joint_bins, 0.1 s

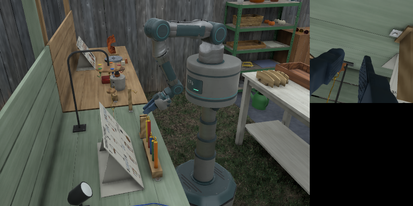R joints 1 75 132 20 -74 12, 468 -86 903, 68 -34 -65, 45 89 0, 28. Torso joints 426. Base. Camera 1190 1117 1676, -49 -75 -45, -83 56 -2

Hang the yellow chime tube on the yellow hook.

107 127 128 149 132 137 81 128 128 128 128
